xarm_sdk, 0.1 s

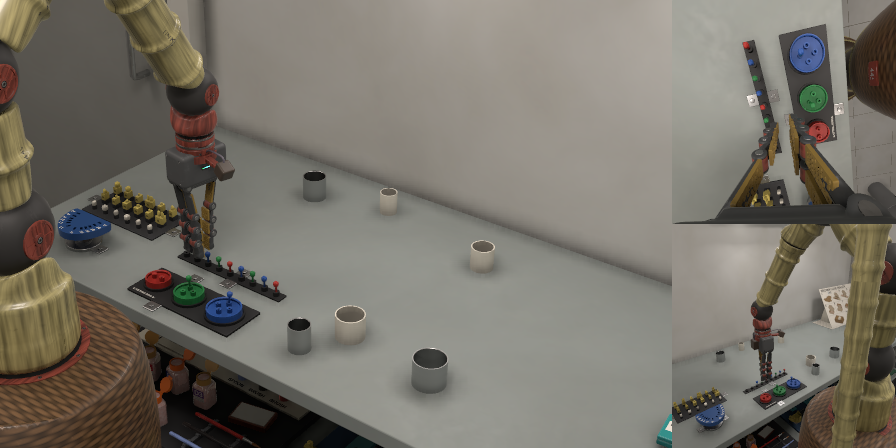R 444 35 77, -1 0 -100, -98 20 1, 17. Base. Camera -763 -1096 1063, 71 50 -50, 58 -82 0
arm.set_servo_cartesian([443.7, 35.3, 76.7, 179.3, -0.1, -101.4])
arm.set_gripper_position(111)
base.move(0.0, 0.0, 0.0)

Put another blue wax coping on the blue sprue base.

arm.set_servo_cartesian([473.1, 43.8, 66.6, 179.5, 0.0, -101.4])
base.move(0.2, 0.0, 0.0)
